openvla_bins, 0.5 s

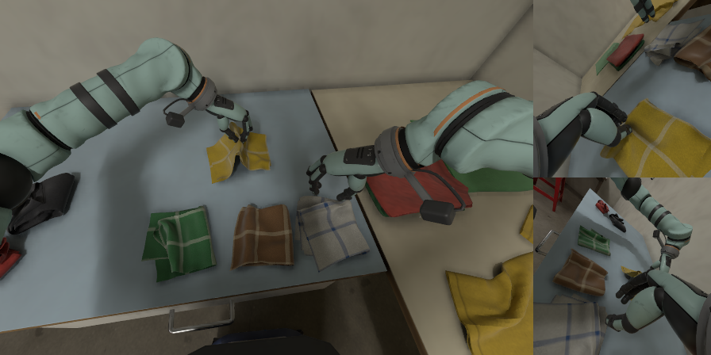R 109 25 379, -4 57 82, -91 -35 20, 29, tips 12 19 104, 18 61 105, 3 60 106. L -70 -91 517, 1 57 82, -99 14 -8, 0, tips 14 -38 102, 18 -49 105, 4 -47 104. Base. Head -5 38. Camera 566, 2 -57 -82

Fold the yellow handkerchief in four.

128 128 128 128 128 128 92 128 128 128 128 128 128 128 128 128 117 110 85 128 126 133 0 128 128 128 128 128 128 128 128 128 128 128 128 128 128
